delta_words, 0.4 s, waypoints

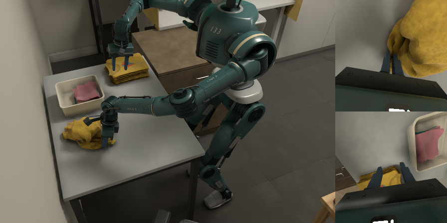R -235 835 1216, -15 99 -6, -92 -17 -35, 48. L -271 970 848, -25 97 -8, -16 4 99, 7. Base. Camera 988, 0 68 73, 100 0 0

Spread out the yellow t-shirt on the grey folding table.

R left 1 L right 1 down 4 near 2 tipright 1 close 3
